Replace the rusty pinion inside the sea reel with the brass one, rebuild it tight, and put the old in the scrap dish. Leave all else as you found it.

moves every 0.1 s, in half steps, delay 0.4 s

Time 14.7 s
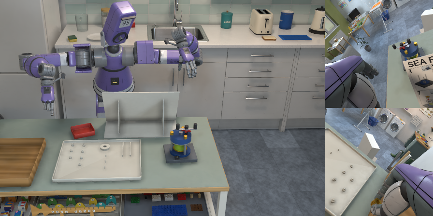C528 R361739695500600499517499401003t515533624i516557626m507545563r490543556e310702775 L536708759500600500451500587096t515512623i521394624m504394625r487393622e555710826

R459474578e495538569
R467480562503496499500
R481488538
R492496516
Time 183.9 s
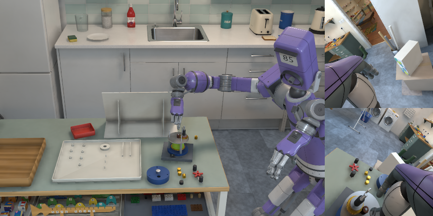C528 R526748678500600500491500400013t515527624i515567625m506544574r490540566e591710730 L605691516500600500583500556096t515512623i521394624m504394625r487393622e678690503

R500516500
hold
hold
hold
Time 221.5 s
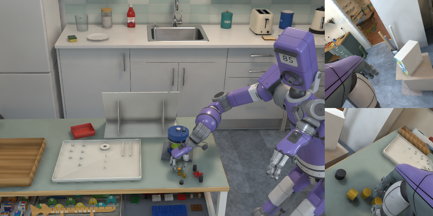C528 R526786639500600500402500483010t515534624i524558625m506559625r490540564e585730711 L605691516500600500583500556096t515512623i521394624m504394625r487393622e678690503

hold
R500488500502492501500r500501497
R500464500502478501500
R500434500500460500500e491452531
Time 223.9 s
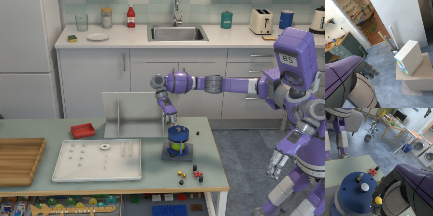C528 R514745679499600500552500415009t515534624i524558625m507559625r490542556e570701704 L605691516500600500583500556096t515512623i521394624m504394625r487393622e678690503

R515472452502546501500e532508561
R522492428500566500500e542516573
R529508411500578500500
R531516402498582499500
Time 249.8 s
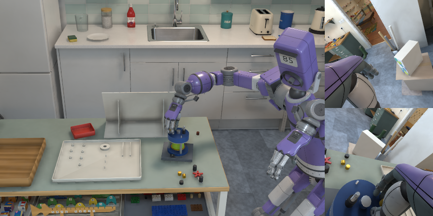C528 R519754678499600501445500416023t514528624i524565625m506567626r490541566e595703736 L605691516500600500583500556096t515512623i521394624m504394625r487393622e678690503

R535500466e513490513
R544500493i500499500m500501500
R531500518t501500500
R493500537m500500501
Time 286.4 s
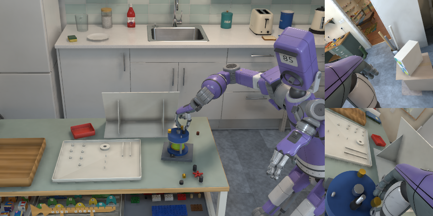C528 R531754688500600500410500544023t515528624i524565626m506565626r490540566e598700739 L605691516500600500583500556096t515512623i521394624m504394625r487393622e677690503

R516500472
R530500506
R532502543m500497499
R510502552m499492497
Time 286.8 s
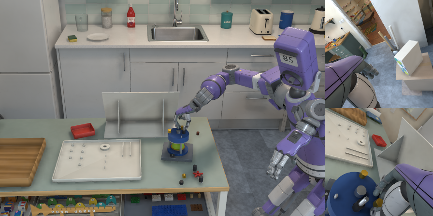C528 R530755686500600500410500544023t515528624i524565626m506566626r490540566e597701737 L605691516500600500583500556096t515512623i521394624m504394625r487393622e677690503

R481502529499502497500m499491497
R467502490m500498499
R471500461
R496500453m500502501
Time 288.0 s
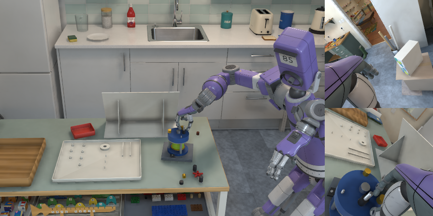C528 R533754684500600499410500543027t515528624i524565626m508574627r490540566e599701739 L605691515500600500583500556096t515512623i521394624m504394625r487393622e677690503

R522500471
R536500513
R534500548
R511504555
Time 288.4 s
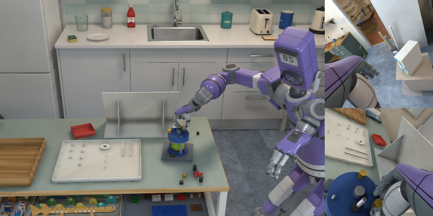C528 R530755688501600499410501544023t515528624i524566626m506565625r490540566e596701737 L605691516500600500583500556096t515512623i521394624m504394625r487393622e677690503

R486504533m498491497
R478502504
R486500484500496500500i499498499m500499499
R496500482502466501500m500501500
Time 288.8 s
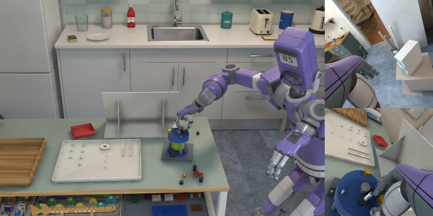C528 R534754686500600500410500543027t515528624i524567626m508573627r490540566e599700739 L604691515500600500583500556096t515512623i521394624m504394625r487393622e677690503

R499500493500434500500
R502500501500416500500i501501500
R501500503499414502500
R499500502499414502500
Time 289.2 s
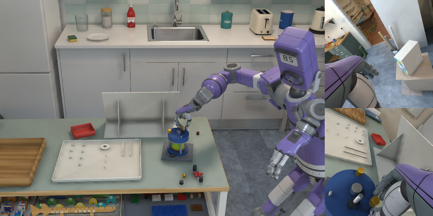C528 R531755689501600500410501543022t515528624i523565625m506565625r490540566e599700739 L605691516500600500583500556096t515512623i521394624m504394625r487393622e677690503

R499498502498418499500
R499498502497448501500
R499498502499480502500
hold
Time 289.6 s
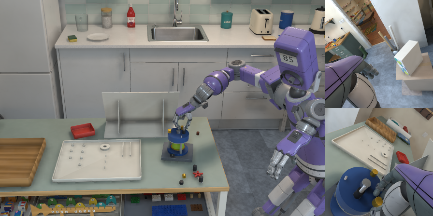C528 R532755687501600500400501492023t515528624i524565625m506566625r490540566e607696744 L605691516500600500583500556096t515512623i521394624m504394625r487393622e677690503

R500500500
Rt500502500i500499500m500498500
R500502500500502500500t500505500i500496500m500496500
R502500501500504500500
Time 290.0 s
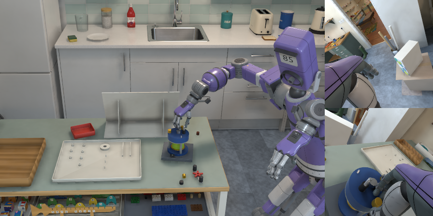C528 R531755688500600500411500455023t515528624i524565625m506566625r490540566e610695746 L605691516500600500583500556096t515512623i521394624m504394625r487393622e677690503

R502500501500508500500t500504500i500496500m500496500
R502500501500514500500t500504500i500496500m500496500
R500500500500524500500t500504500i500496500m500496500
R500500500500536500500t501500500i499500500m500501500
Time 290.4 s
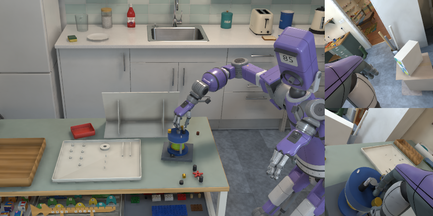C528 R531755688500600500411500455020t515529624i524564625m506564625r490540566e610695746 L605691516500600500583500556096t515512623i521394624m504394625r487393622e677690503

R501500498500550500500t501505498i499499499m500498499r500500499
R501500498500560500500t502511496i499496498m500495497r500500497
R498500499500566500500t501512496
R498500499500568500500r500500497e460514478
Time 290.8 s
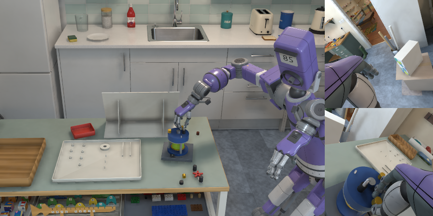C528 R531755688500600500405500468011t515533625i524559625m506560625r490540566e610695746 L605691516500600500583500556096t515512623i521394624m504394625r487393622e677690503

R500500500500570500500t503510497r500500497
R499498502500568500500m500493497
R500500500500568500500t504511497i499496499m500492497r500500497
R498500499500568500500t505513496i498495499r500501497
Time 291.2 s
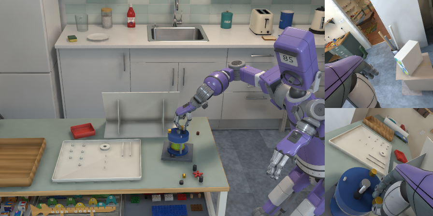C528 R532755688500600500400500503010t514535624i524559624m506561625r490540563e606697743 L605691516500600500583500556096t515512623i521394624m504394625r487393622e677690503

R498500499500568500500t505515495i498494498m499493497
R500500500501568498500t507516495m499492497r500501498e451516455
R500500500501568498500r500501498
R502498501503562499500m500491496
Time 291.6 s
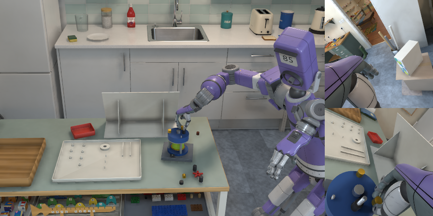C528 R532755688500600499417500555009t512535623i524559624m507560624r490540560e597701738 L605691516500600500583500556096t515512623i521394624m504394625r487393622e677690503

R502498501503540499500e476504472
R500500500500496500500t509515494r500501499
hold
Rt511516494
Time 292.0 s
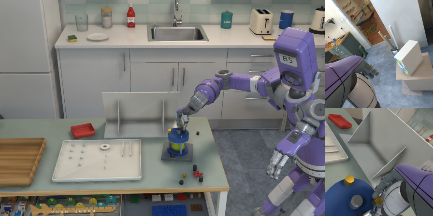C528 R531755687500600499451500587008t511536623i524558624m506560625r490542557e587705729 L605691516500600500583500556096t515512623i521394624m504394625r487393622e678690503

hold
hold
Rt508513496m499492497
R500498500500500500500t504506499i499498500m500497499
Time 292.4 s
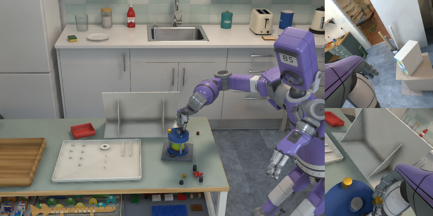C528 R531755687500600500454500589008t512536623i524558624m507560625r490543556e586705727 L605691516500600500583500556096t515512623i521394624m504394625r487393622e677690503

Rt500499500i500501500m500501500
Rt500499500
Rt500499500i500502500m500502500
R500498500t501498500i500502500m500502500
R500496500t501497500i500503500m500503500
R500492500i500503500
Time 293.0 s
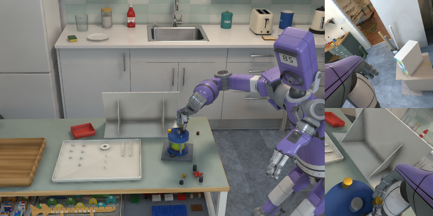C528 R531755687500600500454500589011t512534624i524559625m507562625r490543556e586705727 L605691516500600500583500556096t515512623i521394624m504394625r487393622e677690503

R502480501t500497500i500502500r500499502
R500464500t501498500i500502500r500499505
R500446500t502498500r500497506
R500438500i500502500m500501500r500498506e493464501
R500442500r500499505e493454501
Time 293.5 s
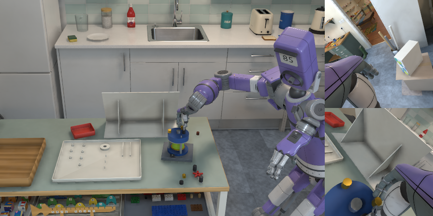C528 R531754687500600500454500589017t512531624i524563625m507565625r490543556e586705727 L605691516500600500583500556096t515512623i521394624m504394625r487393622e677690503

R500456500t501499501i500501501r500500504e496460503
R500476500e499476502
hold
hold
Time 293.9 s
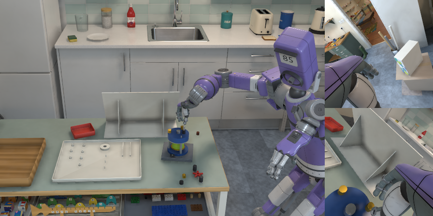C528 R531744687500600500454500589021t514529624i524565625m507565625r490540562e585701727 L605691516500600500583500556096t515512623i521394624m504394625r487393622e678690503

hold
Rt501499500i500502500m500499500
Rt500491501i499512502m499493496
Rt500476502i497526502m498481478
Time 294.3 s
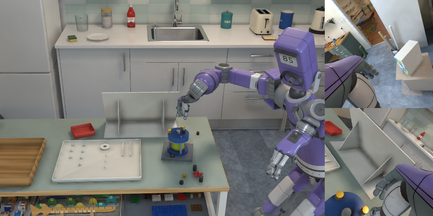C528 R531738687500600500454500589023t515528625i524566626m507566625r490540566e584695727 L605691516500600500583500556096t515512623i521394624m504394625r487393622e678690503

Rt500466499i496534499m499480461
Rt501469497i493528496m499486460
Rm500497475
Rt500491498i495506498m501498490
Rm501499494
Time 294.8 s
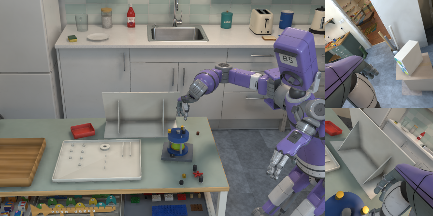C528 R531738687500600500454500589033t515519626i523578628m507557619r490540566e584695727 L605691516500600500583500556096t515512623i521394624m504394625r487393622e678690503

Rm501500495
R500496491500496500500t500510501i500496501
R499486475500486500500t500512501i500490501
R499484448500472500500t500512501i500488501e484478483
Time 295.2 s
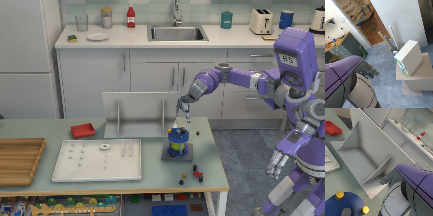C528 R531738687500600500454500589071t515489623i516605624m505544579r490540566e584695727 L605691516500600500583500556096t515512623i521394624m504394625r487393622e678690503

R501490422501458498500t500511500e477466475
R500496402500448500500t500513500i500491499e472472466
R501500395500444500500t500513500i500490500e471488463
R500500393500442500500t500512500i500489500e471496459
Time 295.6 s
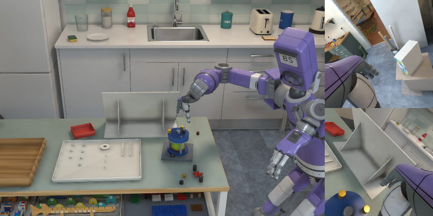C528 R531738686500600500452500588064t515493624i515601625m506544574r490540566e584695727 L605691516500600500583500556096t515512623i521394624m504394625r487393622e678690503

R500500393498442499500t500511500i500488500e471498459
R500498393497442501500t500509500i500489500e474498458
R501502395500444500500t500508500i500489500e475500456
R500502393500444500500t500502500i500495500e475500452
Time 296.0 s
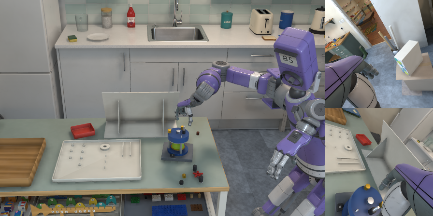C528 R531736670500600500428500569043t515508624i515588625m506544574r490540566e578690720 L605691516500600500583500556096t515512623i521394624m504394625r487393622e678690503

R500510397498444499500t500502500i500496500e478514455
R500534415498454499500i500497499
R501566453497474501500t501507499i501491498m500500499r500500499
R500594482t500501500i500498500m500499500r500500501
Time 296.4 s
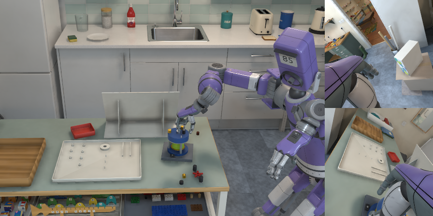C528 R531736644500600501404500529021t515522624i515572626m506544574r490540566e572689711 L605691516500600500583500556096t515512623i521394624m504394625r487393622e678690503

R499606497t500507499i500494499m500500499r500500499
R500604500500500500500t499499500i499504501m500500501r500500501e505548498
R502604501e505544494
R502588501e505538494
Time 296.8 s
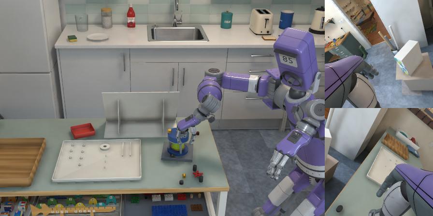C528 R531743627500600501400500498016t515524624i516566625m506544574r490540566e569694703 L605691516500600500583500556096t515512623i521394624m504394625r487393622e678690503

R499566502e506532496
R500540500e504520497
R500520500
hold
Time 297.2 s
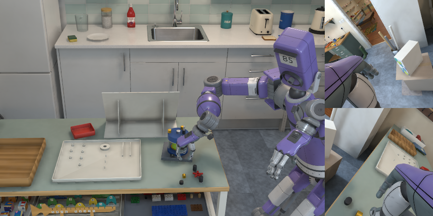C528 R531762627501600500400501497012t515528624i515565625m506544574r490540566e570705702 L605691516500600500583500556096t515512623i521394624m504394625r487393622e678690503

hold
hold
hold
R500504504484500501500
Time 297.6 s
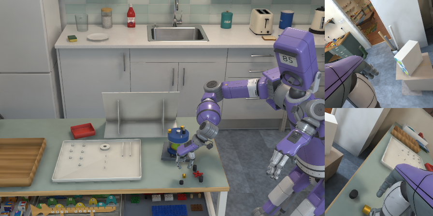C528 R532774627501600500400501497015t515526624i515567625m506544574r490540566e570709701 L605691516500600500583500556096t515512623i521394624m504394625r487393622e678690503

R501508507469498500500
R502514510461498498500
R500512509459498497500
R500514509461500498500
R499512506460500500500
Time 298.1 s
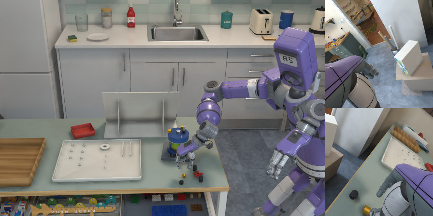C528 R531774627500600499400500497015t515526624i515567625m506544574r490540566e571710702 L605691516500600500583500556096t515512623i521394624m504394625r487393622e678690503

R501514507460500500500e533514541
R500516509461500498500
R501516507461498498500
R499516506462498499500
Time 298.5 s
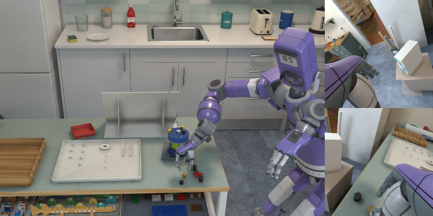C528 R532777628502595469400500496015t515526624i515567625m506544574r490540566e578713714 L605691516500600500583500556096t515512623i521394624m504394625r487393622e678690503

R500522504476500499500
R499528502
R501528498
R501522498
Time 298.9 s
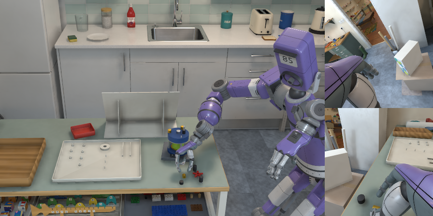C528 R532779628503583444400500495015t515526624i515567625m506544574r490540566e585717722 L605691516500600500583500556096t515512623i521394624m504394625r487393622e678690503

R500512500
hold
R500500500
hold
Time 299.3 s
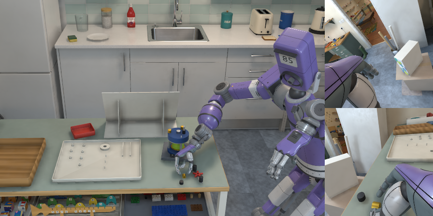C528 R532784628503576435400500495015t515526624i515567625m506544574r490540566e588722722 L605691516500600500583500556096t515512623i521394624m504394625r487393622e678690503

hold
R500502500
R500504500
R500506500
R500504500
hold
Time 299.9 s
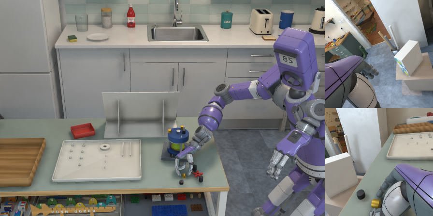C528 R532786628503576436400500495015t515526624i515567625m506544574r490540566e588723722 L605691516500600500583500556096t515512623i521394624m504394625r487393622e678690503

hold
R500502500t500505500i500495500
hold
Ri500495500
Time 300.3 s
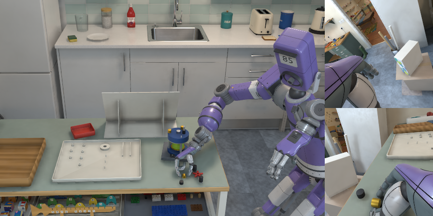C528 R532786628503576436400500495015t515526624i515567625m506544574r490540566e588723722 L605691516500600500583500556096t515512623i521394624m504394625r487393622e678690503

Rt500504500i501494500
Ri501495500
Rt500503500i501494500
Rt500501500i500497499
Rt500506498i501493497m500500498r500500498
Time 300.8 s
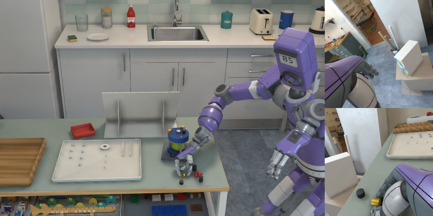C528 R532787628503576435400500495009t515529624i515564626m506544574r490540566e588723722 L605691516500600500583500556096t515512623i521394624m504394625r487393622e678690503

Rt500507498i501493497m500500497r500500497
R500500500t500505499i500496499
Rt500504499i500498499m500500497r500500497
Ri500497499m500500497r500500497
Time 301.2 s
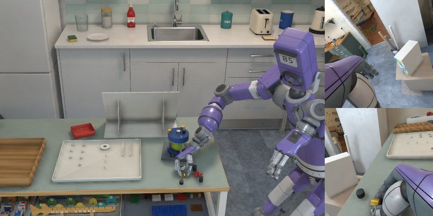C528 R532787628503576435400500495006t516531625i516560626m506544574r490540566e588723722 L605691516500600500583500556096t515512623i521394624m504394625r487393622e678690503

Rm500500497r500501498
hold
hold
R500494500
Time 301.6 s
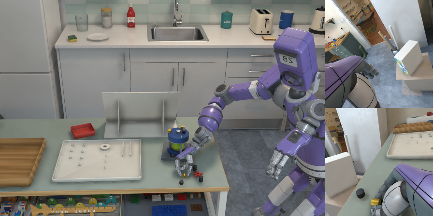C528 R532787628503576436400500495006t516531624i516559625m506544572r490540563e588723722 L605691516500600500583500556096t515512623i521394624m504394625r487393622e678690503

R500488500
R500478500
R500474500
R500468500
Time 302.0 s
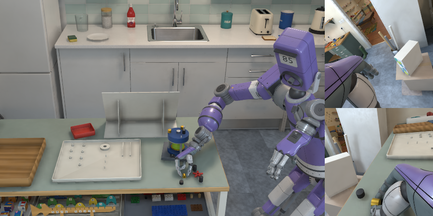C528 R532787628503576436400500495006t515531624i516559625m507544569r490541561e588723722 L605691516500600500583500556096t515512623i521394624m504394625r487393622e678690503

R500470500503498499500e491474504
R496478500515498501500e480468495
R492490498530496502500
R491498496538494504500
